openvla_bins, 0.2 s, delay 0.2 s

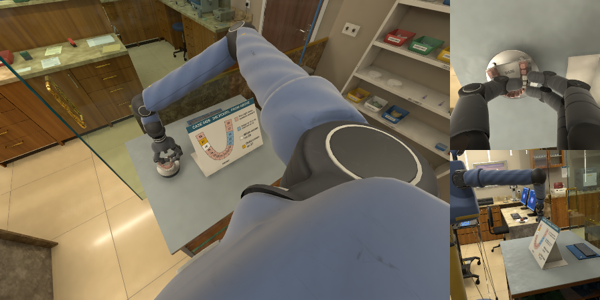R -296 54 935, 2 60 80, 90 -36 24, 5, tips 0 -15 159, 15 13 160, -15 11 160. Base. Head -45 52. Camera 1725, 0 -61 -79

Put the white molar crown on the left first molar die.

128 128 128 128 128 128 22 128 128 128 128 128 128 128 129 128 128 128 128 128 128
